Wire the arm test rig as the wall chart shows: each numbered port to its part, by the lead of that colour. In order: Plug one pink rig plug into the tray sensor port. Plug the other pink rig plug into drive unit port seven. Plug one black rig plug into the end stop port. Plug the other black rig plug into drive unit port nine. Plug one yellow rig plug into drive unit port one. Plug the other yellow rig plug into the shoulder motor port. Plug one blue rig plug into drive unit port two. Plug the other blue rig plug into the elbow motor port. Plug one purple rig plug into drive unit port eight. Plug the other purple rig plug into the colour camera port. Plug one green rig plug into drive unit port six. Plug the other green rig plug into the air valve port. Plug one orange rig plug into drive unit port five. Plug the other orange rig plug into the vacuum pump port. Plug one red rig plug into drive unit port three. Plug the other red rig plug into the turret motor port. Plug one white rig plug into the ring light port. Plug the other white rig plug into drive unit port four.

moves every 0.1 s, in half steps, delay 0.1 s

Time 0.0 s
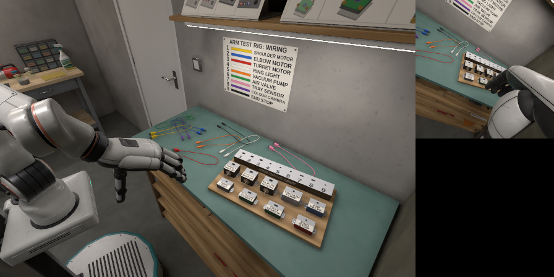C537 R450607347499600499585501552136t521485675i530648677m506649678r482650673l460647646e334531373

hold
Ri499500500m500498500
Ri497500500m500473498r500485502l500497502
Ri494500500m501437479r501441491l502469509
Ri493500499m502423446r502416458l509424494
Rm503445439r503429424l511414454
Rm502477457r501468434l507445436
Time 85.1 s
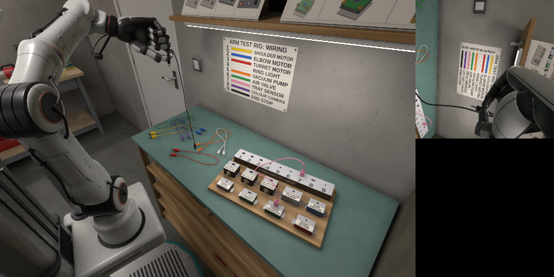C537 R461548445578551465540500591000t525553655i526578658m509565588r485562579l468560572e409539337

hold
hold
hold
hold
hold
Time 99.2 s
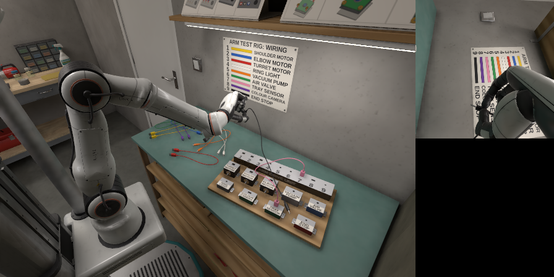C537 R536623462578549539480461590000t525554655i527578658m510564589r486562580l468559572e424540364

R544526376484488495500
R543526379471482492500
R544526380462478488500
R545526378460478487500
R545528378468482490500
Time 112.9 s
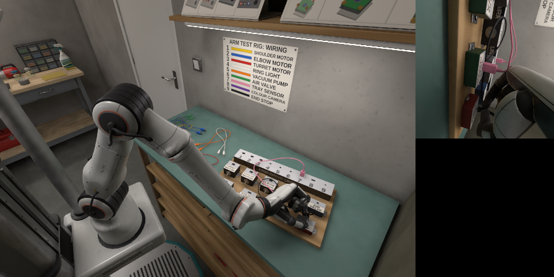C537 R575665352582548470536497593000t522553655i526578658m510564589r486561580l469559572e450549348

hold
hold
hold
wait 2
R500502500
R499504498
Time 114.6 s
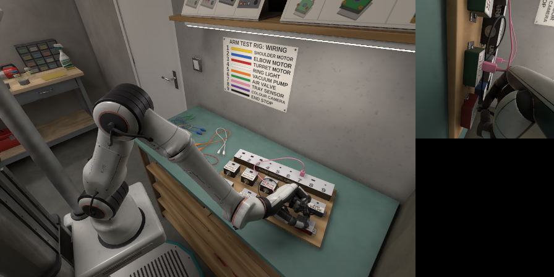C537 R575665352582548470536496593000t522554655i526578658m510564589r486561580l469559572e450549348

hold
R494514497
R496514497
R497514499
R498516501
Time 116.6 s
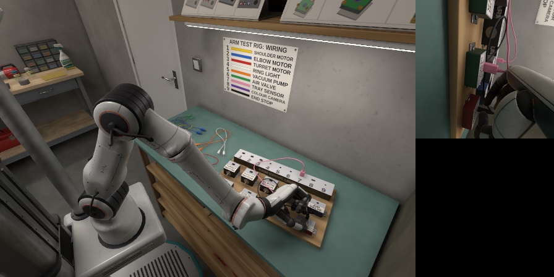C537 R575666352582549470536497593008t524545656i525588656m509562599r486558588l469556582e450549348

R475472508i500499500m500500503r500500503
R470450511m500500503r500500503
R473430509m500500503
R483408507498498501500r500499502
R490400503491494500500m500501502
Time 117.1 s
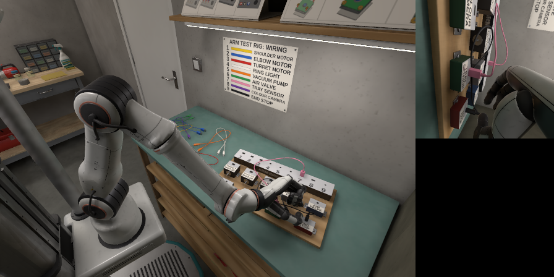C537 R569656355582548470536497593010t524544655i525590656m509561604r486558593l470556585e439544350

R496428500474482498500
R496466497460470496500
R497490495453464495500
R497494495452464494500
R496498493452464494500
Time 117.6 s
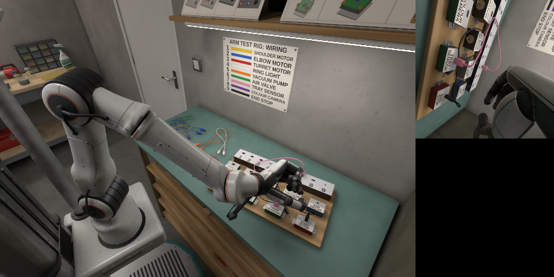C537 R568640355589538475517523596010t524544655i525589656m509562605r486557594l470556585e427540351

R494500492450464495500
R494500492451464496500
R495498491453464495500
R494498489453464495500
R494498489451464496500
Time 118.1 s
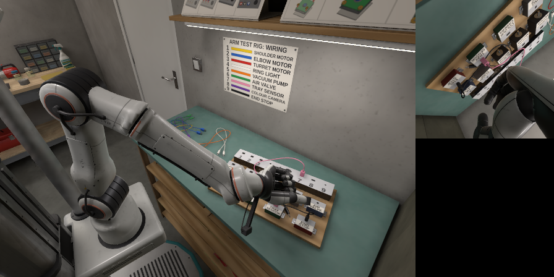C537 R567639354597524494488564576010t524544655i525589656m509562605r486557594l470556585e426540351

R494498489453464495500
R494498489453464495500
R496496488453464495500
R497494490453464495500
R497496490451464496500
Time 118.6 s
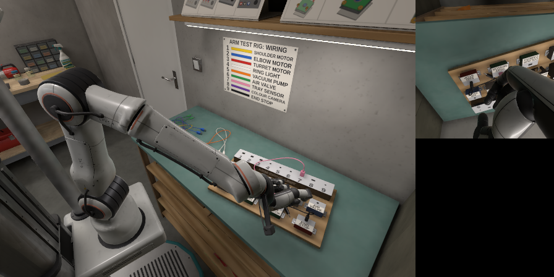C537 R565638352596522519473591532010t524544655i525589656m509562605r486557594l470556585e425539351

R497494490451464496500
R498494492453464497500
R498492492453464497500
R498492492453462497500
R499492494452462498500
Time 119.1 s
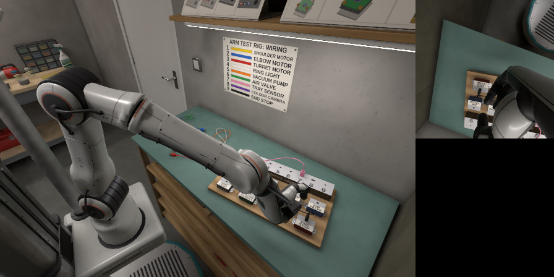C537 R564638351585532541475594478010t524544655i525589656m509562605r486557594l470556585e425539351

R499492494452462498500
R500490496453462497500
R498492496454462499500
R498492496454464499500
R500492496454464499500
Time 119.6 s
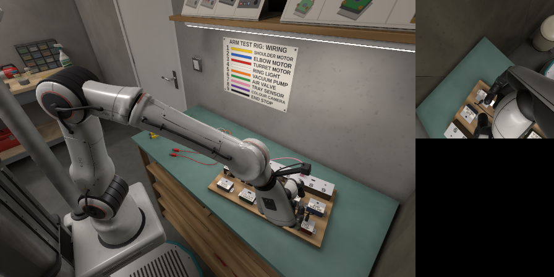C537 R563637349568552552495574432010t524544655i525589656m509562605r486557594l470556585e424539352

R499490498453462500500
R500490500454462502500
R500492500454462502500
R500492500455462501500
R498492501456464502500
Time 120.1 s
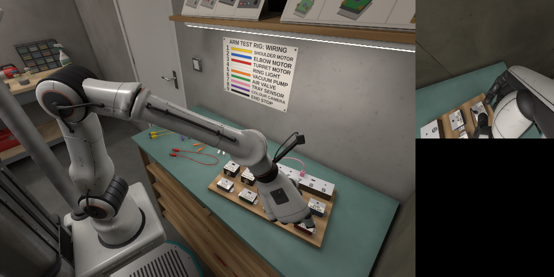C537 R562636348549575545525538411010t524544655i525589656m509562605r486557594l470556585e423539354

R496494502461468502500
R498494501467474501500
R499496503473478500500
R498496501478482500500
R498498501485488501500
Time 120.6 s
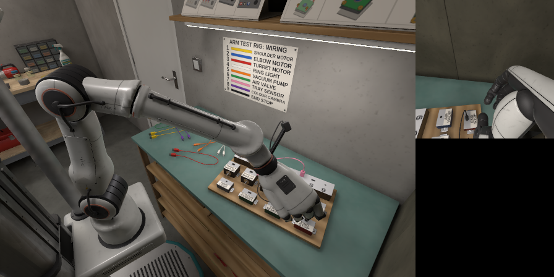C537 R561635347536589529551507414010t524544655i525589656m509562605r486557594l470556585e422539354

R498496501491492500500
R498498501496496500500
hold
hold
R497504511500508500500t500499500
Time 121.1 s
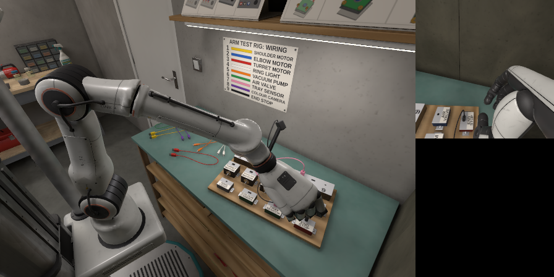C537 R561635347533591523557500418010t524544655i525589656m509562605r486557594l470556585e422539355

R495506525499518503500
R495508539500528504500
R495512547500534504500
R494518562499542507500
R493520573500550509500
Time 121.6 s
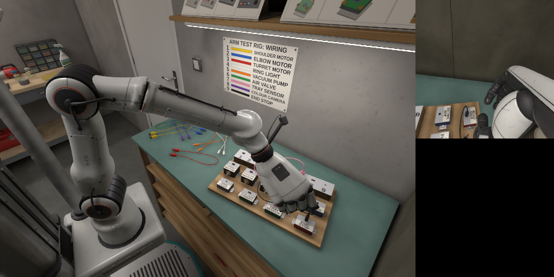C537 R560637354535592517540501408011t524543655i525589656m509562605r486557594l470556585e426540357

R493522578500556509500
R493522582500558509500
R494524584501558511500
R493524582501558511500
R494524580501558511500
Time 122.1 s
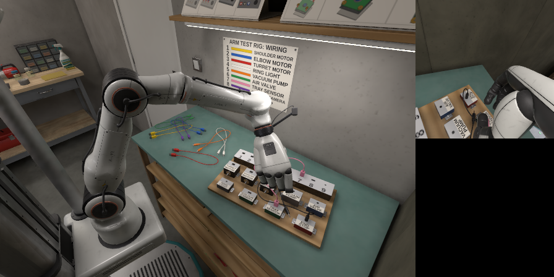C537 R559642374533594498488502401011t524543655i525589656m509562605r486557594l470556585e447548371

R494526575503554510500
R495540564502546508500
R495550547503534505500
R498556526502518504500
R498554510503506501500
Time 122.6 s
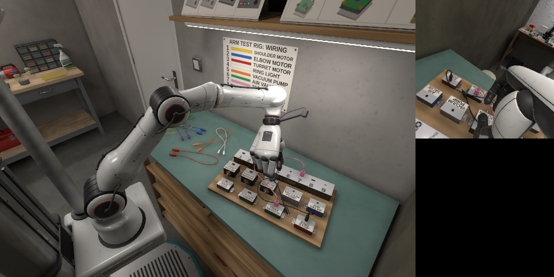C537 R557651391522596485445500417011t524543655i525589656m509562605r486557594l470556585e467568385

R498542501
R497526499
R499512498
R499504498
hold
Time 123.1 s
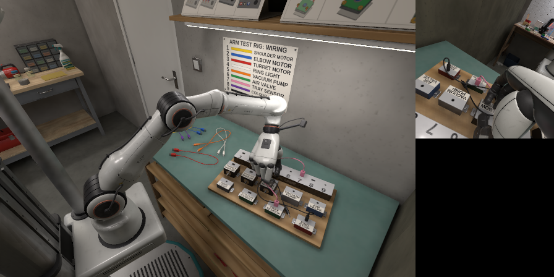C537 R557661393522596485443500418011t524543655i525589656m509562605r486557594l470556585e470572387

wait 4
R496498497
hold
hold
hold
R499502498
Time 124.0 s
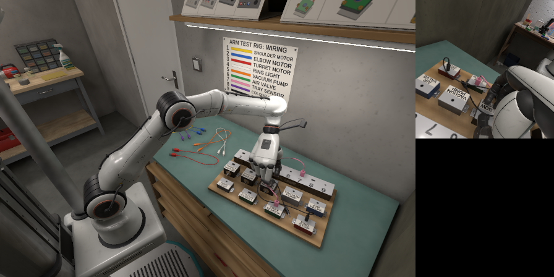C537 R557662393522597485443500418011t524543655i525589656m509562605r486557594l470556585e470572386

R499506498
R499510498
R499510498
R499510498
R497508499
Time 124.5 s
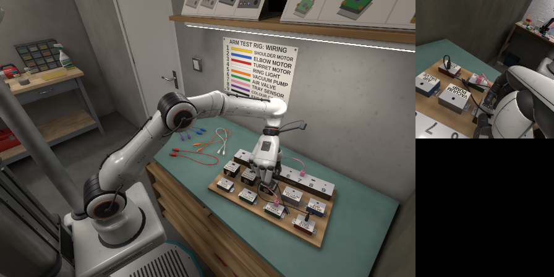C537 R557664393522597485443500418011t524543655i525589656m509562605r486557594l470556585e470573387

R497508499
R497508499
R499506498
R499498498
Ri500500501
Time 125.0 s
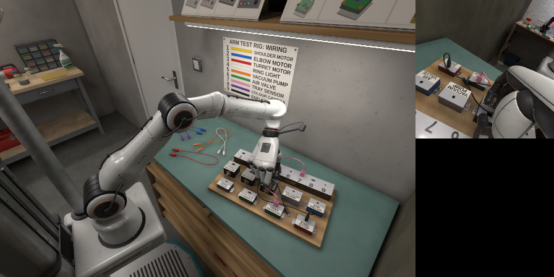C537 R557666393522596485443500418011t524544654i525589656m509562605r486557594l470556585e471573387

hold
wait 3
Rt500504500i500496500
Rt500505500i500495500
Ri500495500
Rt500503500i501495500
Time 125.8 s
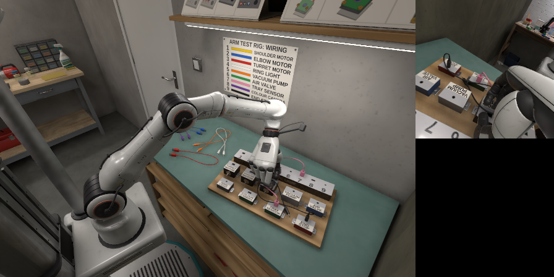C537 R557665393522597485443500418005t524547655i525586657m509562606r486557594l470556585e471573387

Rt500502500i501495500
Rt500503500i501495500
Rt500503500i500495500
Rt500504500i500495500
Rt500504500i500495500
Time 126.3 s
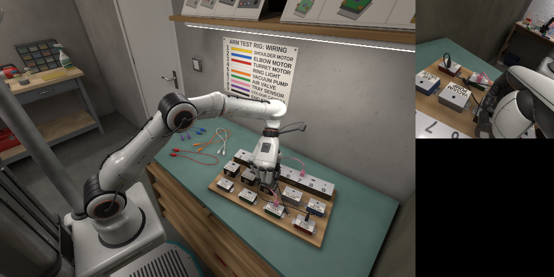C537 R557666393522597485443500418000t524551655i526579657m509562606r486557594l470556585e471573387

Rt500504500i501495499
Rt500504500i501495499
Rt500504500i501495499
Rt500504500
Rt500501499i500499499
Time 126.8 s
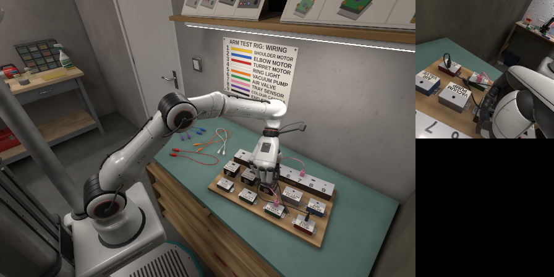C537 R557665393522597485443500418000t525555655i527574658m509562606r486557594l470556585e471573387

Rt501506497i501493496m500500499r500500499l500500499
Rt502514492i503486491m500499495r500500496l500500496
Rt503521488i504479486l501500496
Rt503522488m500500495r500500496l501501496
Rt503521488m500500495r500500496l501501496
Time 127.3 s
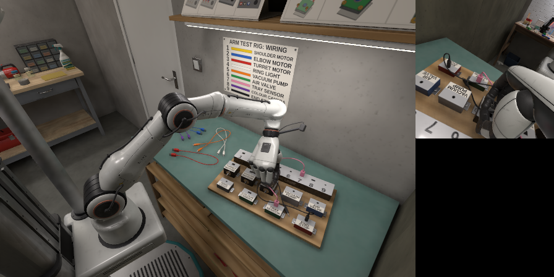C537 R557666393522597485443500418000t525556655i527573657m509561601r486557590l470556581e471573387

Rt502517491i503484490r500500496
Rt501512494i502488493m500500496r500501496l500501497
Rt501510495i502490494m500500496r500501496l500501497
Rt501511495m500500496r500501496l500501497
Ri501489493m500500496r499501496l500501497
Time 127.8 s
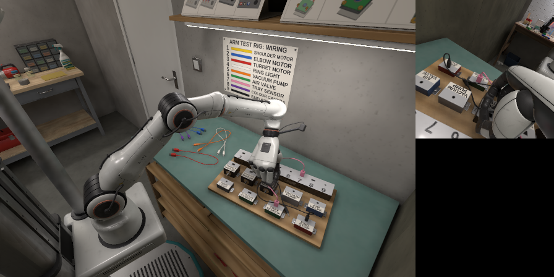C537 R557665393522597485443500418000t526556655i528573657m509562594r486558584l470558576e471573387

Rt500512494m500501496l500501497
Ri501488493r499502498
Rt501513493m500502498
Ri502487492r500502499
R497498499r500502499
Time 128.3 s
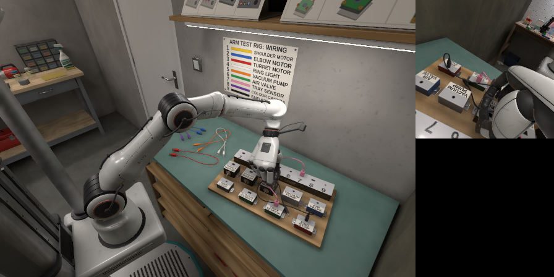C537 R557665393522597485443500418000t526556655i529573657m509563589r486559580l469559573e471573387

R497492499t500514492i499487491
R499484498t498514493i496489493l500501500
R499480498t498511494i496491494m500500499
R499476498
R497474499
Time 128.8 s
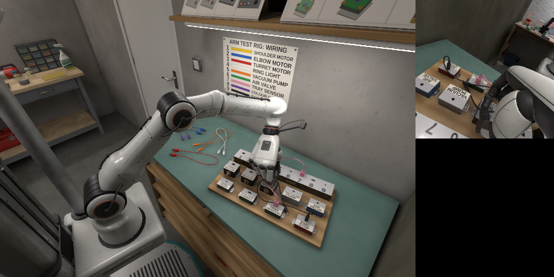C537 R557662393522597485443500418000t525556655i527573657m509564589r486561579l469560572e470572386

R499476498
R499486498m500500501
hold
hold
R497478499500494500500t501510495i502491494
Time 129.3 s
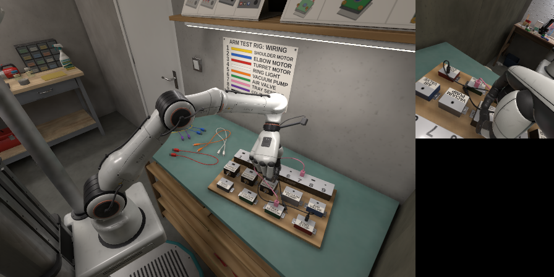C537 R557659393522597485443500418000t525556655i527573657m509564589r486561579l469560572e469571386

R497456499500488500500t501508496i502493495
R496436497500480500500t501507497i502493496
R498424496500476500500i501493496
R496414497500474500500
R498412496500472500500
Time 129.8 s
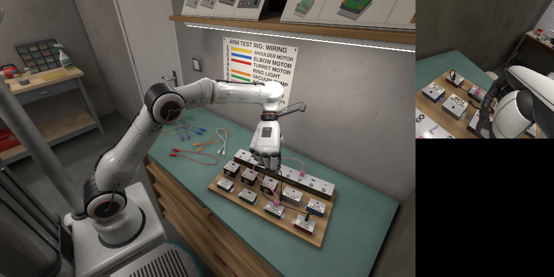C537 R557643392524597489457501410000t525556655i527573657m509564589r486561579l469560572e463564384

R505412493500470500500
R517418485497468499500
R539440471497466499500
R560466460500466500500
R571488454502470499500t500506497i501494496
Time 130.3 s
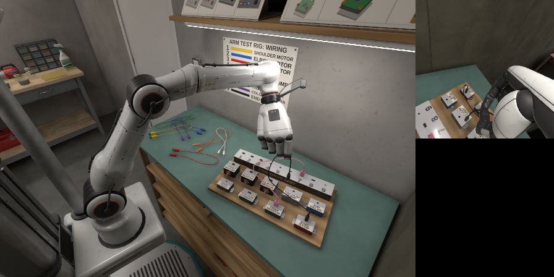C537 R563624388525597496487500401000t524556655i527574657m509564589r486561579l469560572e454555379

R576496451501470497500
R578496450500470496500
R578496450500472496500
R576500451500472496500
R578500450502470495500
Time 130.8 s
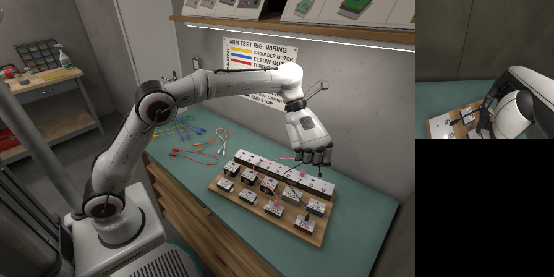C537 R584623376524597503515500401000t524556655i526574657m509564589r486561579l469560572e460557373

R578498450503470496500
R578496450500472496500
R579498452500472496500
R577500453502472495500
R578502450502470495500
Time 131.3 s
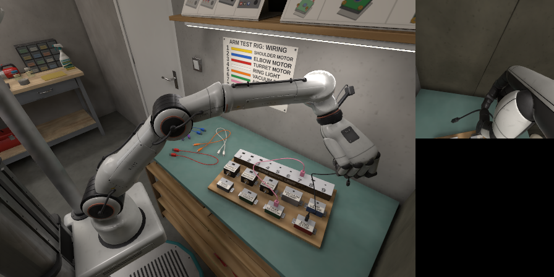C537 R606623364522597510542500409000t524556655i526574657m509564589r486561579l469560572e470565367

R575508454502470495500
R562528463502468495500i501494497
R548554471503466496500
R527574482503468496500
R509584491502472495500
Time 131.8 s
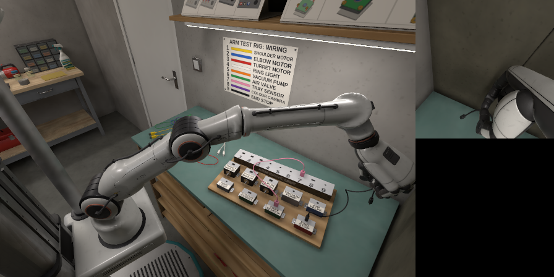C537 R622632354517597517568501426000t524556655i526574657m509564589r486561579l469560572e482578359

R492584493502480495500
R481586490502488495500
R473584483503494496500
R467584481
R465582480
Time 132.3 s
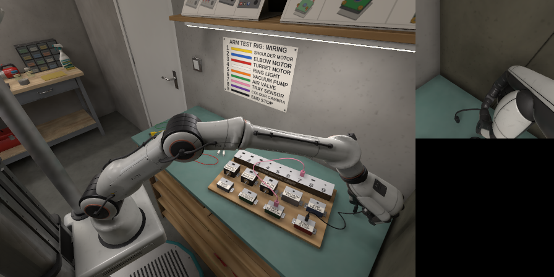C537 R619655351516597520578500438000t524556655i526574657m509564589r486561579l469560572e479573355

R466580482
R471572483
R478556489
R485540492
R488526495t500505498
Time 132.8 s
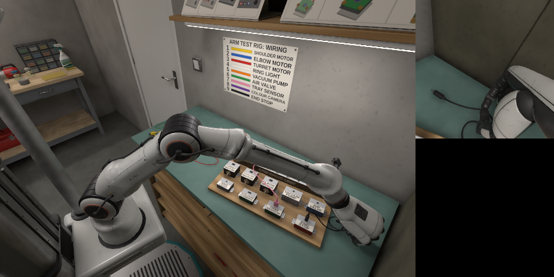C537 R612675347516597521578500437000t524556655i526574657m509564589r486561579l469560572e477572352

R494512497i501495497m500500501r500500501l501499501
Rt500503498i501496498m500499503r500499503l501498502
R498498501m500499505r500499504l501498503
Rm500499505r500499504l501499503
Rl501499503
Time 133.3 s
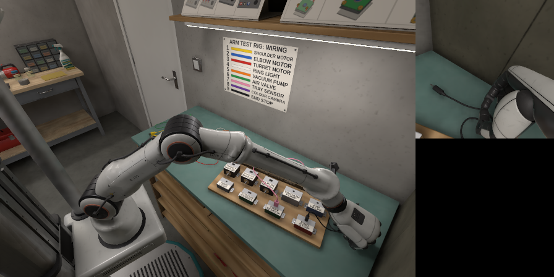C537 R611677346516597521578500437000t524555655i527574657m509563593r486560583l469558575e478573352

Rm500500502r500499502
hold
R496496502m500500501
hold
hold
hold
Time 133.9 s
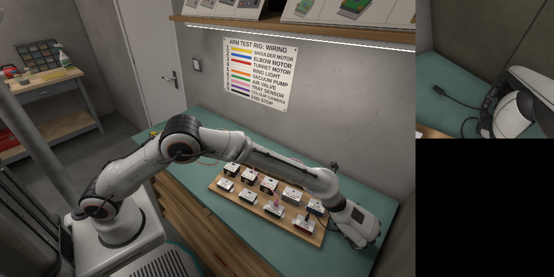C537 R611677346516597520578500437000t524555655i527574657m509562596r486559585l470557577e478572352

Rt500502498i500498498m500500502r500500501l501500501
Rt500497499i499506499m499500503r500500503l500500502
Rt500490499i498514499r500498507l500499506
Rt500488500i498516500m500500503r500498507l500499506
Rm500500503l501498504
